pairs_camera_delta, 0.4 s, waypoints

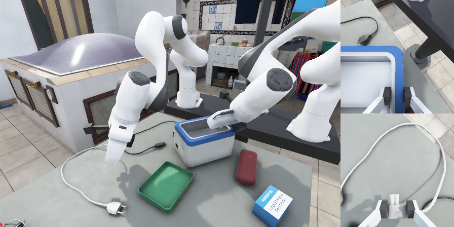R -200 131 610, -39 84 37, -13 -45 88, 29. L 218 40 687, -21 45 87, 93 -17 32, 20. Camera 475, -1 -89 -46

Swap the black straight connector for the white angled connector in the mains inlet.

R: position x=+25 y=-12 z=+3 rotation rx=-0.1 ry=+23.9 rz=+8.6 grip=-29 | L: position x=+0 y=+0 z=+0 rotation rx=+0.0 ry=+0.2 rz=+0.2 grip=-20
